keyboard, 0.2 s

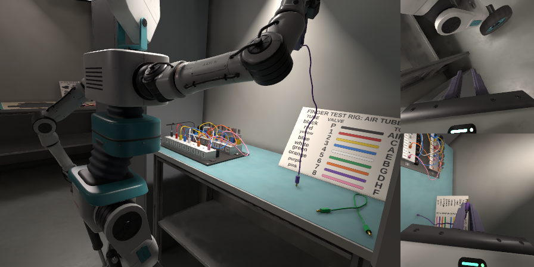R 323 -140 843, 31 59 75, 59 -74 34, 12. L -497 694 1165, 49 85 17, -82 52 -23, 30. Base. Camera 1207, 1 21 98, 100 -5 0

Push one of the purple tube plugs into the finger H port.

R> d7 f25 w5 k7 l2 x12
